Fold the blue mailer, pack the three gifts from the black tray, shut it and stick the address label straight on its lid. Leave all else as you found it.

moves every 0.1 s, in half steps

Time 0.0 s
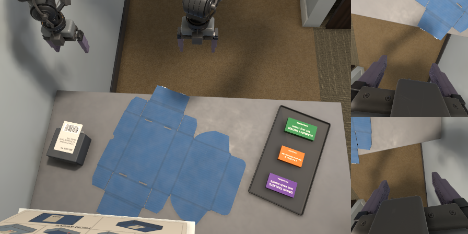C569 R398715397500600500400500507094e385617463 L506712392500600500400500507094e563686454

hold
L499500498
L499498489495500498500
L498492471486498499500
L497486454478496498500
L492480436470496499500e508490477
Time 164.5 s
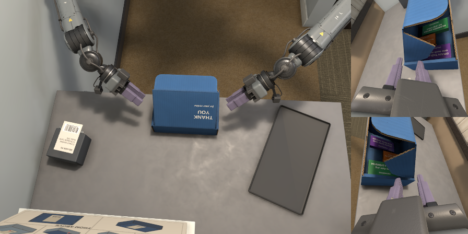C569 R456740358573549452493436424034e385688464 L533741352420549465506564576031e640688430

L502500499
L500500500500500500500
L500500500500500500503
hold
hold
R501502497
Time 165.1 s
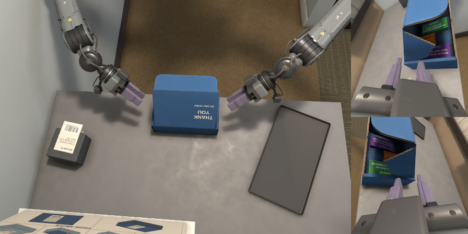C569 R456740358573549453494436424034e385688464 L533741352420549465506564576034e640688430

R503502496500498500500 L503500501 B500501498
R507500496 L507500501500498500500 B500502495
R510500492500498500500 L512500500500496500500 B499503493
R513500490500496500500 L513500499500496500500 B499504491
R515500490500494500500 L516500500500496500500 B499505489
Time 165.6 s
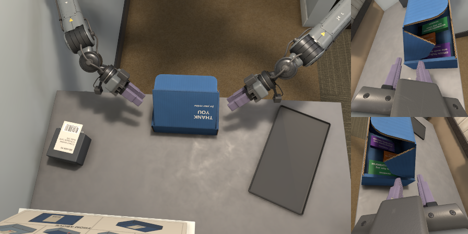C569 R456741358573549453494436424034e387688464 L533741352420549465506564576034e641688429

R517500486500494500500 L519500501500494500500 B499506486
R521500484500494500500 L522500502500494500500 B499506484
R524500485500494500500 L523500504500494500500 B498507483
R524500482500492500500 L527500503500492500500 B498508482
R528500480500492500500 L530500504500490500500e520490519 B498508480
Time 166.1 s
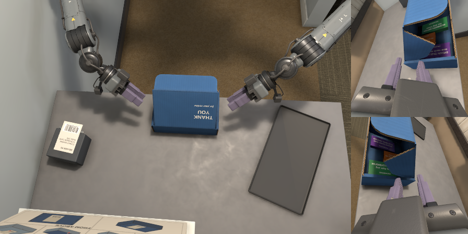C569 R456741358573549453494436423034e393689465 L534741352421549465506564576034e644688426

R530500479500492500500 L530500501500490500500 B498509478
R529500477500490500500 L529500502500492500500 B498509478
R530500479500490500500 L531500503500492500500 B499509477
R531500478500490500500 L531500503500490500500 B499510477
R530498476500492500500 L531500503500490500500 B498510477
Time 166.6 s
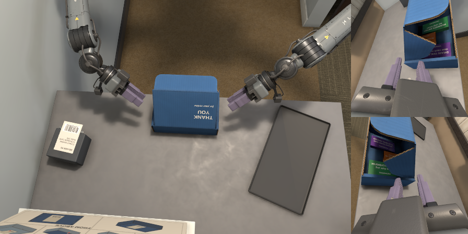C569 R456741357574549453494436423034e401688467 L534741352421549464505564576034e647686421

R531498478500492500500 L532500505500492500500 B498510477
R531502481500490500500 L532500505500492500500 B498509477
R527502478500490500500 L529500502500490500500 B498509478
R527500478500492500500 L526500502500490500500 B498509479
R526498481498492501500 L526500502500492500500 B498508480
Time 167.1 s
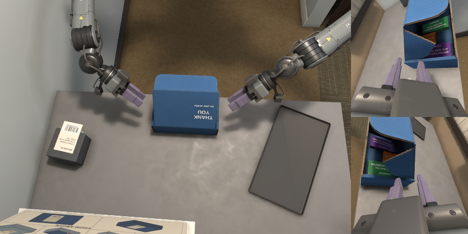C569 R457741357574549453494436424034e410688467 L534741352421549464505564576034e650686416

R525500484500492500500 L527500503500494500500 B498507481
R521500484500494500500 L523500504500494500500 B499507483
R519500485500494500500 L520500503500494500500 B499507485
R517498486500494500500 L518500499500494500500 B499506487
R515500490 L516502500 B499504489
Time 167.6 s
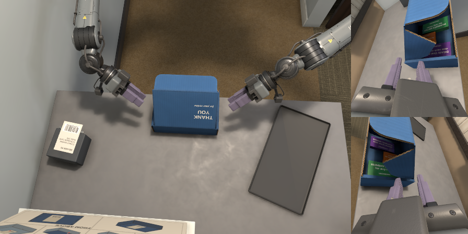C569 R457740357574549453494436424034e417687467 L534740351421549464506564576034e653685413

R510502492501498502500 L511502503500496500500 B499503491
R506500494 L506500503 B499503494
R505500497500498500500 B500502496
R503502498
R499500498
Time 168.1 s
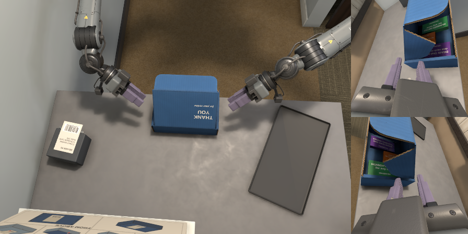C569 R457741357573549453494436424034e420687467 L534741352420549465506564576034e653685411

hold
hold
hold
hold
hold
R510476522497508506466e466504542 L507498487520494498507
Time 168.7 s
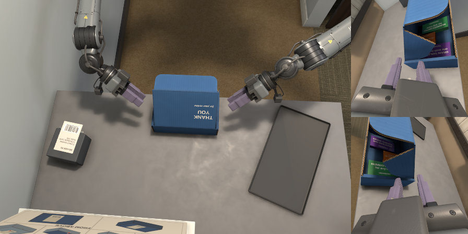C569 R456741357573549453494436424034e420687467 L534741352420549465506564576034e653685411

R519450547493516513500e434498580 L515498473538488495517
R520436560493520516500e432486592 L509502470549484493500
R523434563491522517500 L496510472558482493527
R538434552490526519500 L491512471562482493500
R556442540489530522500 L489512472562482493517
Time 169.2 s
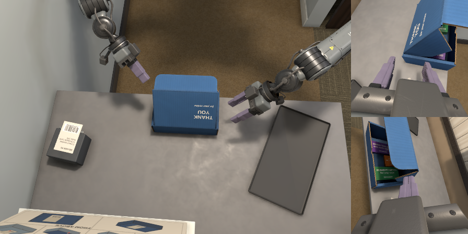C569 R462726370557554438490430429000e405684489 L535742345427565479497528596061e644683403

R573458521489532525500 L487512473561480491500
R584470504487532526500 L488512475563480490509
R591482491487532526500 L483510473561480491500
R591486486488532523500e559470404 L478508473561480491509
R591496486490526519500e575472399 L462508477560482492500
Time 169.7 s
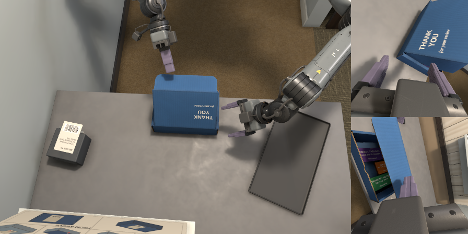C569 R484717373522555420488420441000e412678475 L531745338433574508478470593087e621682390

R589508483493516513500e579486411 L445508480555484492500e354486464
R564512487497508506500 L425506489540488494500e361486476
R528506496 L404498496517492497500e389496490
R503518501 L393504505504496500500e406508500
R498536505 L390504508e409506505
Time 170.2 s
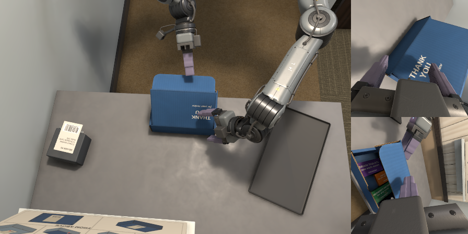C569 R500719370509553416488416446000e424676462 L509746335435570528467440573089e587681385

R501554513 L413512507
R503566526 L446524505
R503566530 L474532507
R504558528 L492528514
R503546517e495516507 L500516516
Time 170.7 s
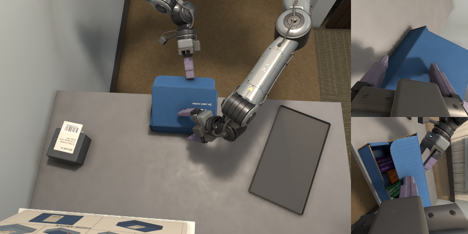C569 R500735376509553416488416446000e422686465 L494752338435570528467441573089e576685386

R501538511 L503506519
R500528504 L503500517
R500522500 L503500514
R499520494 L501502511500502500500
R500524488 L500502509498504501500
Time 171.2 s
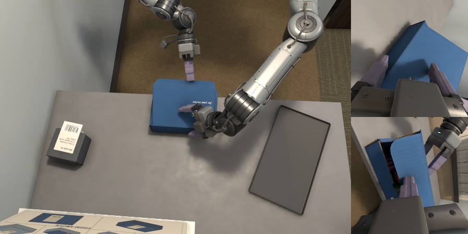C569 R500743377509553416489416446000e421688466 L495752342435570528467441573089e582686385

R498524485 L502502508496506500500
R499524482 L504504507494506501500
R499520482 L504504507493508504500
R497518483 L504504507493510504500
R497514486 L506504506492508502500
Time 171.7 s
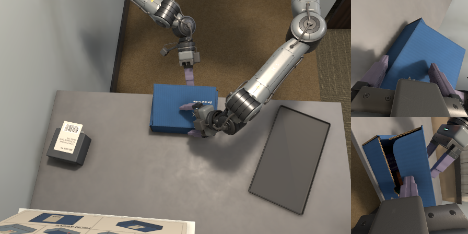C569 R500749373509553416489416446000e423691464 L495752343434570528473444578089e585686385

R498508492 L505504504494506501500
R499512498 L505504504490510503500
R500518504e501498497 L507506508485518506500
R499522507 L512506509481522506500
R499520507 L513508511479522507500
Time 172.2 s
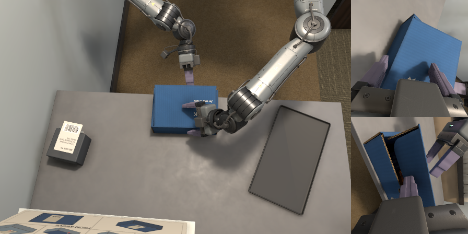C569 R500753373510553416488417446000e424691464 L497753344434570527485452587089e588686385

R497514506 L509508509483518507500
hold
hold
hold
R497492506 L512508505496494497500
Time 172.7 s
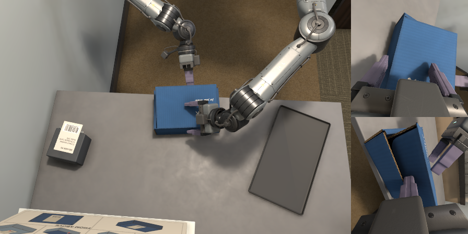C569 R500755374510553416489417446000e424692464 L497753345434570527493458590089e591686385

R493484520500502500510 L517508506495488498500
R482466542498502501507 L518510508489498501500
R465454552497504502515 L515512510484512504500
R438462528493506504500 L507510508475514505500
R413474491490506503526e457468547 L504514507469512501500
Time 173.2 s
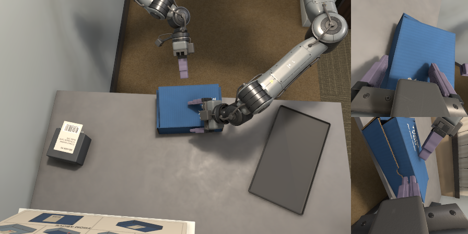C569 R492747383506551414489415449004e415689472 L500754347432571519495469595089e601688386

R403480474489506504500e465468544 L506514506468506500500
R401484470490508506531 L505514504470502499500
R401488470490508506500 L503514505470502499500
R401490470490508506532 L503514505471502498500
R401496470490508506500e482496530 L502514503478500498500
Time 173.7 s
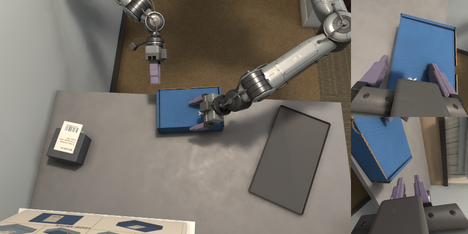C569 R467743375499543410489410457022e407684484 L500756348432574503498495600089e610689387

R401500470489508504500e488498523 L502520503485500497500
R401502470487508505500e490506519 L502522503489500497500
R400504473488508507500e493508516 L504522503496500497500e500502500
R401506475490508506500e495508512 L503512496510498497500
R402508472490508506500e499510503 L506494490520500496491
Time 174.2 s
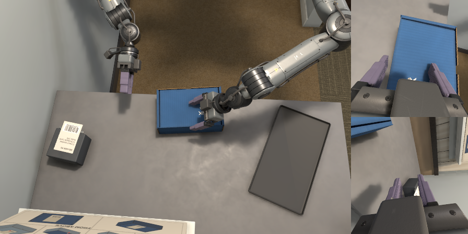C569 R437743366489532406492405469036e405684488 L500756348432574500498498600089e610688387

R404516471490508506500 L519462489514500492500
R405518468489508504500 L531434490501500486460
R405518468489508504500 L540446494493500467460
R406522470490508506500 L544470496488500449460
R405522468491506505500e519528476 L542480497487502443460
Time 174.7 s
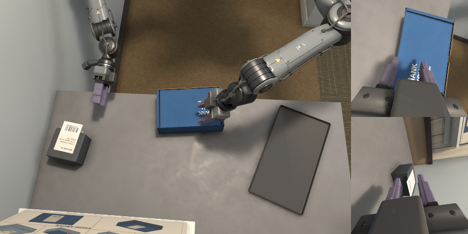C569 R411749357481522404495402479036e407692486 L509745346451587502496496600039e605676386

R408524466493506504500e524530469 L539484497488502445461
R425526464495504503500e529534466 L526490497491500464500
R443528467e531536465
R461522476
R474516482
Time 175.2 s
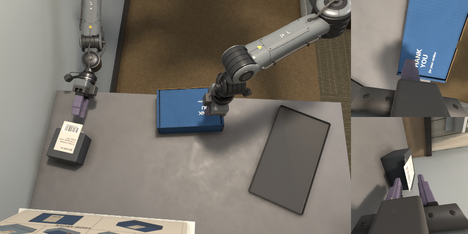C569 R392755349478517404497402483036e414700478 L515743345475597496497503600000e595668385

R485508490
hold
hold
hold
R495504475500502500500
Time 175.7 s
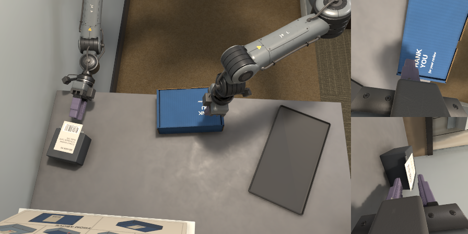C569 R390756348478518404496402483036e416701476 L515743345476597496497503600000e594668385

R490508453500502500486
R493508454
R494506469
R495504487
hold
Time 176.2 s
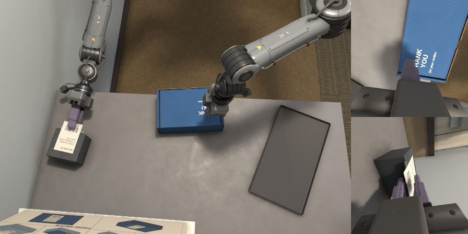C569 R388757338478518404496402483022e427708467 L515743345476597496497503600000e594668385

hold
R500500500499500498478
hold
R502500499500500500500
hold
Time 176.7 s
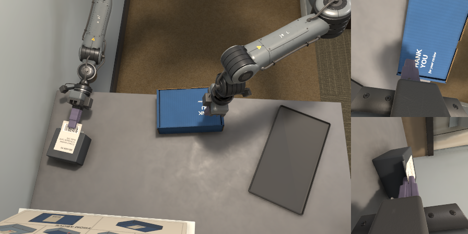C569 R388757339478517404496401484000e427708467 L515743345476597496497503600000e594668385

hold
R502500499
R502492499
R502472499508500498500
R502454499514500497500
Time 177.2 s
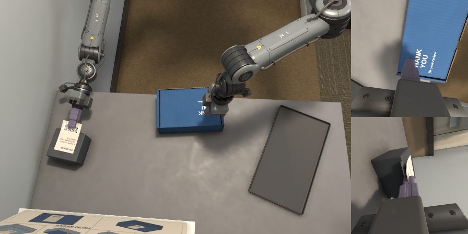C569 R388754338478519405495402481000e424705468 L515743345476597496497503600000e594668385

R496436497519500497500
R496434497518500495500e471418509
R499454498510500497500e485446502
R501486502504500500500e494482501
hold
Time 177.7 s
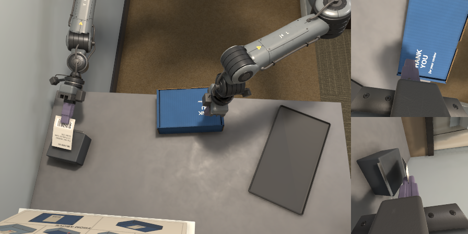C569 R387742338478531407493405470000e417689470 L515743345476597496497503600000e594668385

hold
R544494505503496498500
R590488514508492498500
R607488521509492500500
R606490521509494500500
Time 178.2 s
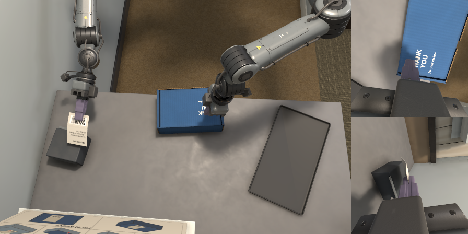C569 R403740341482535408494406466000e414684474 L515743345476597496497503600000e594668385

R606488519509492500500e494466506
R605488517509492500500e501468497
R606490519509492500500e503474494
R607490521508492498500e505480493
R606492519508492498500e510484485
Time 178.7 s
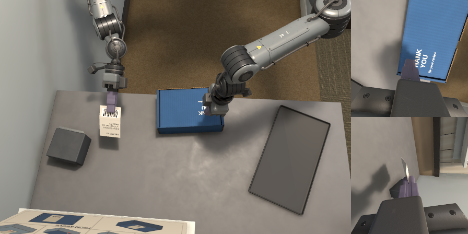C569 R432737347489542410496409458000e413676474 L515743345476597496497503600000e594668385

R606496519509492500500e515484482
R606496519509492500500e519488476
R606500519509492500500e522492474
R607502521509492500500e526494469
R607502521511494499500e533492465
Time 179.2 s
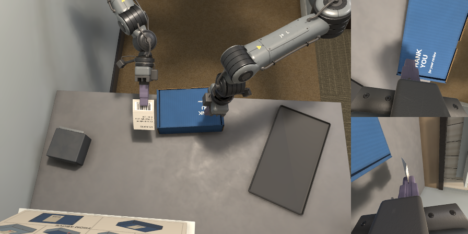C569 R462737352495549413499413451000e419673468 L515743345476597496497503600000e594668385

R607502521510494497500e535498464
R605502520508492498500e537498464
R592504518507492501500
R577502515507494501500 L496502500
R557502512506496499500 L476504502
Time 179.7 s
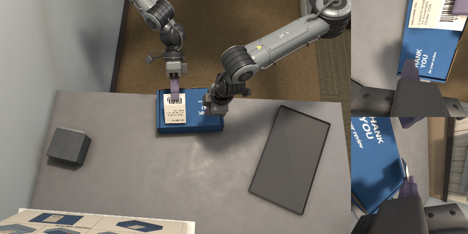C569 R488737357501556417501417444000e429673459 L515743345476597496497503600000e594668385

R537502509 L452506504502500499500
R517516511 L439508506
R504530516 L439510506
R500542525e492514502 L446514505
R498548529e491514505 L450520505500498500500
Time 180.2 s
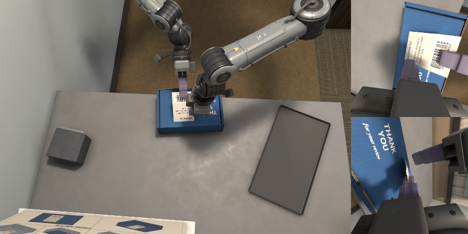C569 R493742360502557418501418443000e430676457 L501745346476597497497502600000e579669386

R497548524 L456524504
R499546519 L463524504
R500536512 L476518502
R501524506 L485514502
R500512504
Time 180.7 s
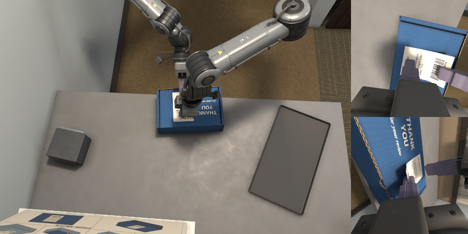C569 R493753366502557418501418443000e429681458 L492751347476597497496502600000e570673387

R501504502
hold
L500500500
L500502500
L500518500
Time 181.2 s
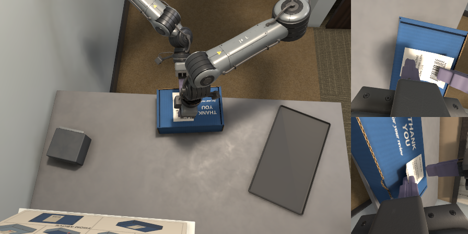C569 R493754366502557418501418443000e429681458 L491752347476597497496502600000e570673387

L501534502e501510497
L501536502
L500530500
L500522500
hold
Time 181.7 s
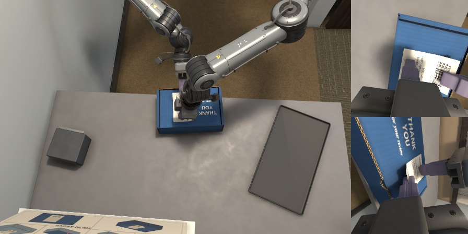C569 R493754366502557418501418443000e429680458 L491757347476597497496502600000e570675387

hold
R502500503502500499514
hold
hold
R501498502
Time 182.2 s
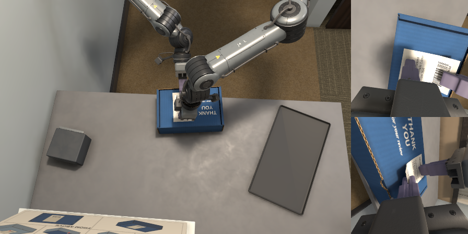C569 R493754366502557418501418443010e429680458 L491757347476597497496502600000e569675387

R501498502
hold
hold
R497498504
hold
R499496503
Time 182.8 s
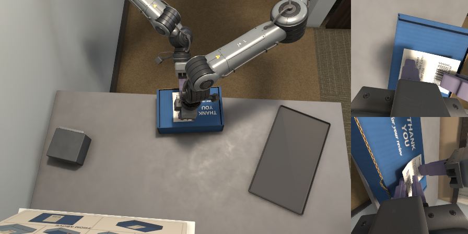C569 R493754366502557418501418443014e429680458 L491757347476597497496502600000e569675387

R501496502
hold
R499498503
R499492510
R499488519 L502518503
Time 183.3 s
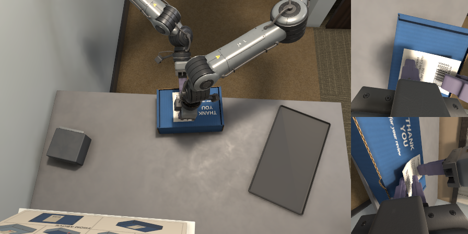C569 R493752366502557418501418443014e429680459 L491757347476597497496502600000e569675387

R499482530 L501502506
R493476541 L501486513
R465478552 L499480535
R432486554e439476559 L497486552
R409492541e437474572 L495508544
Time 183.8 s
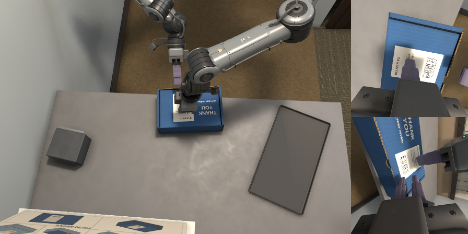C569 R485747378502557418501418443014e419676468 L491754354476597497496503600000e573674386

R402490525e441478576 L499524523
R397488509 L501526506
R401488502 L500522500
R410492502
R423494501e476496548 L502520499
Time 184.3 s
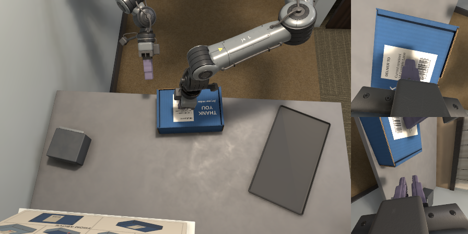C569 R459744381502558418501418442014e406672487 L491757357476597497496502600000e574676386

R445496501e486490533
R464496502
R482498501
hold
hold
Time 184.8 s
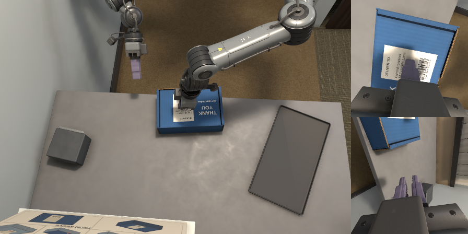C569 R450743381502558418501418443014e403671492 L491757357476597497496502600000e574676386

hold
R501500502
L500516500
L501502502
L500486509e508488498
L499480535e515482498
L497486552
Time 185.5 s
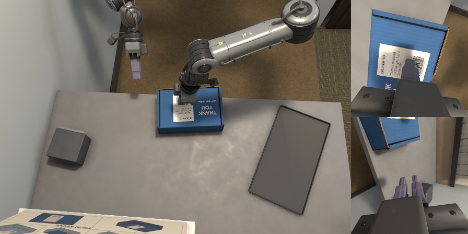C569 R450744381502557418501418443014e403672493 L491755362476597497496502600000e576674386

L499508544
L498520522
L501528506
L500524500
hold
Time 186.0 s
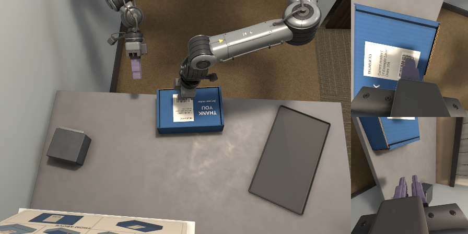C569 R450743381502557418501418443014e403672493 L491757367476597497496502600000e577676386

L502520499
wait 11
R499500503
hold
hold
hold
R501500502500500500540 L501500497
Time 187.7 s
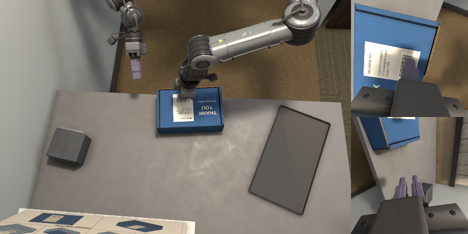C569 R450743381502557418501418443014e403672493 L491757367476597497496502600000e577676386

R501500502500500500540 L503476498500500500540
R500500500500500500540 L515442498498500501540
R499500498500500500540 L533422498498500501540e537446500
R502500499500500500540 L555430497500500500540e558438502
R503502501500500500540 L575444495500500500540e573452503
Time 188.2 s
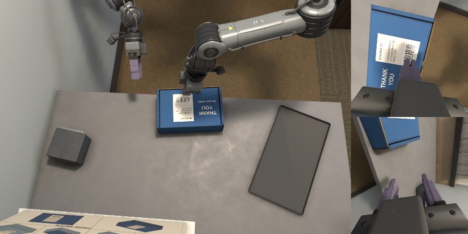C569 R450743382502557418501418443053e403672493 L496745366476597496496503600002e585666386

R501502502500500500537 L585460496500500500540e579462506
L589468496502500499540e581470510
L589470496502502499540e585482513
L588472494500502500540e582488516
L578476496500500500527e570488519
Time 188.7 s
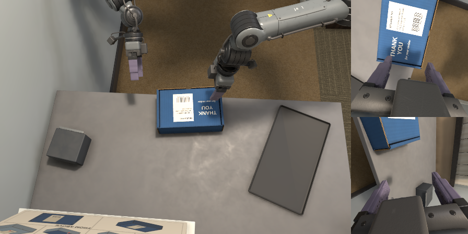C569 R450743382502557418501418443094e403672493 L519734365476597496497503600074e608659389

L564480496e555480520
L546484497e539482517
R499500498 L531490499
L517496497
L504498500
